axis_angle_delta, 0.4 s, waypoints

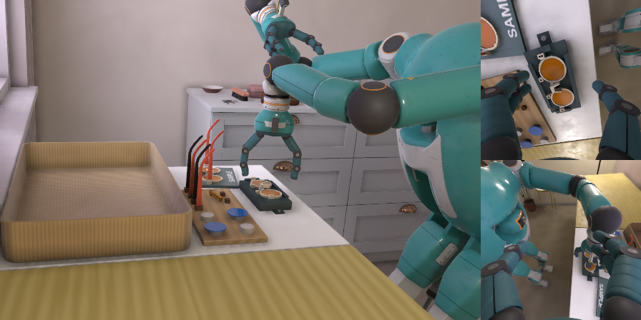R 401 -150 334, -24 87 -44, 97 24 -5, 99, tips 0 -59 145, 12 56 146, -12 56 146. L 485 -37 62, 2 1 -100, -96 26 -2, 98, tips 0 59 146, 12 -56 147, -12 -55 147. Base. Camera 857 1116 432, -24 -93 -28, -97 23 7

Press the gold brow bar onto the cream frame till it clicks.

right position: 0.0 0.0 0.0; gripper: 7.3; thumb: 0.0 1.1 0.0; index: 0.0 -1.6 0.0; middle: 0.0 -1.6 0.0
left position: 1.9 0.8 0.8; rotation: -0.03 -0.37 0.93 5.1; gripper: 7.1; thumb: 0.0 -1.1 0.0; index: 0.0 1.7 0.0; middle: 0.0 1.9 0.0
base: 0.0 0.0 0.0
